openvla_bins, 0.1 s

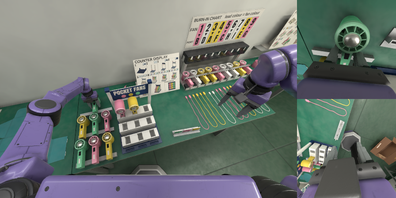R 330 35 453, 0 59 81, 71 57 -41, 64. L -403 52 857, 5 71 70, 96 -22 15, 46. Base. Head 0 54. Camera 762, 0 -58 -81

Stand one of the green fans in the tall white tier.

128 128 128 128 128 128 173 128 128 128 128 128 128 0 128 128 128 128 128
